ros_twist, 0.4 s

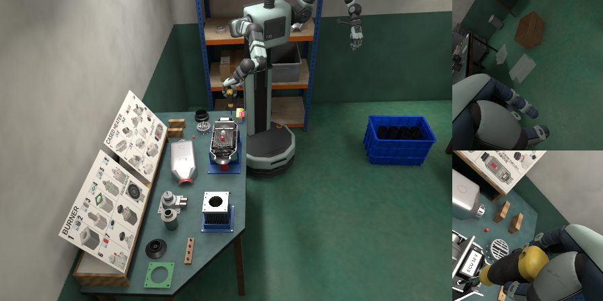R 510 -454 1110, -3 4 -100, -69 -72 -1, 22, tips 12 20 104, 20 58 106, 5 52 104, -8 36 47. L 455 330 1150, -1 1 -100, -95 30 1, 5, tips 13 -26 104, 13 -52 106, 5 -36 63, -9 -34 56. Base. Camera 1854 -951 2060, -70 23 -68, 38 92 -7

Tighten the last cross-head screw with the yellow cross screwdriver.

right_twist: {linear: {x: -0.007, y: -0.010, z: 0.012}, angular: {x: -0.01, y: 0.01, z: 1.35}}
right_gripper: {position: 0.007}
right_thumb: {thumb_x: 0.000, thumb_y: 0.000, thumb_z: 0.000}
right_index: {index_x: 0.000, index_y: 0.000, index_z: 0.000}
right_middle: {middle_x: 0.000, middle_y: 0.000, middle_z: 0.000}
right_ring: {ring_x: 0.000, ring_y: 0.000, ring_z: 0.000}
left_twist: {linear: {x: -0.002, y: 0.001, z: 0.001}, angular: {x: 0.00, y: 0.00, z: 0.00}}
left_gripper: {position: 0.005}
left_thumb: {thumb_x: 0.000, thumb_y: 0.000, thumb_z: 0.000}
left_index: {index_x: 0.000, index_y: 0.000, index_z: 0.000}
left_middle: {middle_x: 0.000, middle_y: 0.000, middle_z: 0.000}
left_ring: {ring_x: 0.000, ring_y: 0.000, ring_z: 0.000}
cmd_vel: {linear: {x: 0.000, y: 0.000}, angular: {z: 0.000}}
